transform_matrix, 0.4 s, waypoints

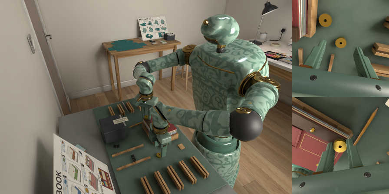R 501 -58 96, 0 0 -100, 68 -73 0, 24. L 527 139 58, 0 -1 -100, 1 100 -1, 55. Base. Camera 799 627 699, -33 -77 -54, -91 41 -2
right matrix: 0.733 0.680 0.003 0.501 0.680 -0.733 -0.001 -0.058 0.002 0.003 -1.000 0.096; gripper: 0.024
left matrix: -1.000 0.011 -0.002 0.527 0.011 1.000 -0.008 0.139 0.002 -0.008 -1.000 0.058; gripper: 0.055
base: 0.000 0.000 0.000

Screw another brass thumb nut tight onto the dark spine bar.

right matrix: 0.973 -0.229 0.008 0.501 -0.229 -0.973 -0.005 -0.057 0.009 0.003 -1.000 0.096; gripper: 0.000
left matrix: -1.000 0.011 -0.002 0.528 0.011 1.000 -0.008 0.139 0.002 -0.008 -1.000 0.058
